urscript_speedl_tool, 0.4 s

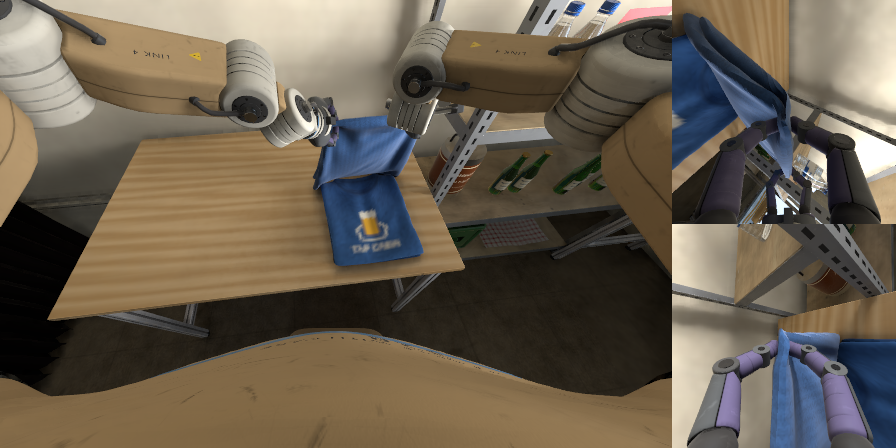R 210 338 535, 36 54 76, 7 80 -60, 2, tips 0 -11 144, 0 7 144. L -2 335 503, 32 55 77, -8 -80 60, 2, tips 0 11 144, 0 -8 143. Base. Head 0 57. Camera 645, 0 84 54, 100 0 0

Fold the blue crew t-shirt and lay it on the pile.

speedl(in_tool([0.013, 0.083, -0.017, -0.09, 0.01, -0.05]), a=5) # right
rq_move(255) # right
set_thumb([0.000, 0.000, 0.000]) # right
set_index([0.000, 0.000, 0.000]) # right
speedl(in_tool([-0.012, -0.084, -0.016, 0.11, 0.01, -0.04]), a=5) # left
rq_move(255) # left
set_thumb([0.000, 0.000, 0.000]) # left
set_index([0.000, 0.000, 0.000]) # left
set_base([0.000, 0.000, 0.000])
set_head([0.00, 0.00])
